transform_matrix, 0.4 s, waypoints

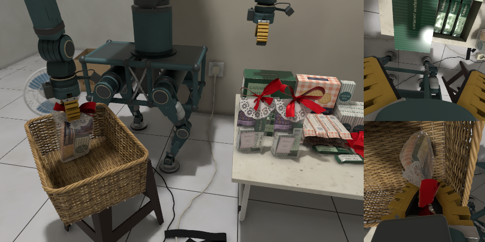R -80 -499 160, 0 0 -100, -70 72 0, 0. L 457 -86 302, 0 0 -100, 0 -100 0, 87. Camera 364 -1123 555, -16 85 -51, 98 19 1
right matrix: -0.719 -0.695 0.000 -0.080 -0.695 0.719 -0.001 -0.499 0.001 -0.001 -1.000 0.160; gripper: 0.000
left matrix: 1.000 0.000 0.001 0.457 0.000 -1.000 -0.001 -0.086 0.001 0.001 -1.000 0.302; gripper: 0.087

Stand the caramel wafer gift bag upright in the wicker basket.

right matrix: -0.717 -0.697 0.006 -0.081 -0.697 0.717 0.000 -0.499 -0.004 -0.004 -1.000 0.159; gripper: 0.052
